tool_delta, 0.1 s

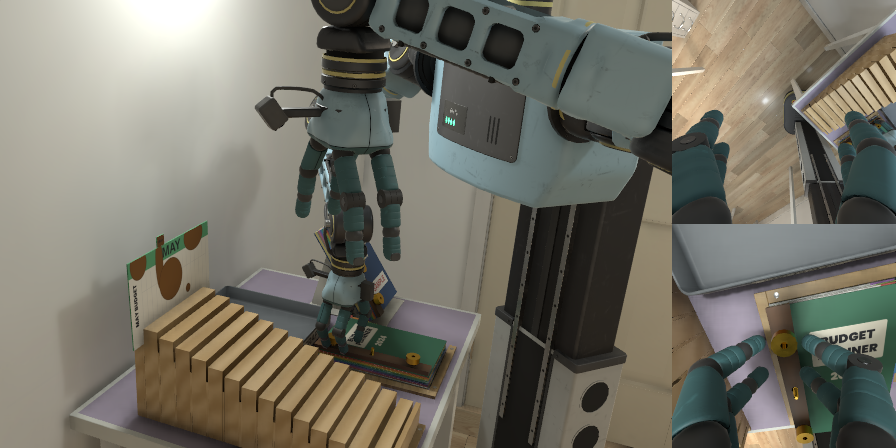R 46 600 1077, 0 100 0, 53 0 85, 34, tips 18 -25 131, 19 25 131, -19 24 131, -19 -24 131. L 21 220 620, 0 100 0, -40 0 92, 112, tips 19 66 131, 19 -66 131, -19 -66 131, -19 66 131. Base. Camera 663, 2 33 94, 100 -6 0

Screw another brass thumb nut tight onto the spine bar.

R502508499500500449500t500500500i500500500m500499500r500501500 B500500500
